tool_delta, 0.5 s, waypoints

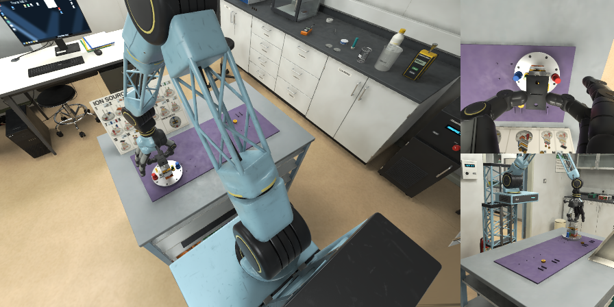R -316 767 555, 1 100 0, -84 1 -54, 31, tips 0 -30 159, 30 94 176, 0 25 160, -30 96 176. Base. Camera 914, 0 80 61, 100 0 0

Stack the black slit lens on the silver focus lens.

R500499501499499501485t500510496i500500500m500485493r500500500 B500500500
